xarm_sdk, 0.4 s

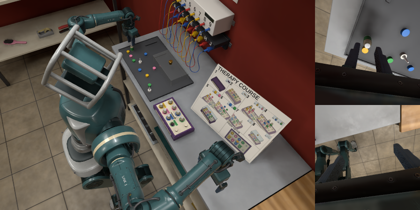R 321 -452 1048, 0 0 -100, 0 -100 0, 110. L 410 543 880, 0 0 -100, 23 -97 0, 33. Base. Camera 20 -622 1937, 25 50 -83, 89 -45 0
right.set_servo_cartesian([320.8, -452.4, 1048.3, -180.0, 0.0, 0.0])
right.set_gripper_position(850)
left.set_servo_cartesian([410.1, 542.7, 879.7, -180.0, 0.1, 13.2])
left.set_gripper_position(257)
base.move(0.0, 0.0, 0.0)

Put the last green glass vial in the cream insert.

right.set_servo_cartesian([320.7, -452.5, 1048.2, -180.0, 0.0, 0.0])
left.set_servo_cartesian([410.1, 543.1, 872.2, -179.8, 0.1, 13.2])
base.move(0.0, 0.1, 0.0)
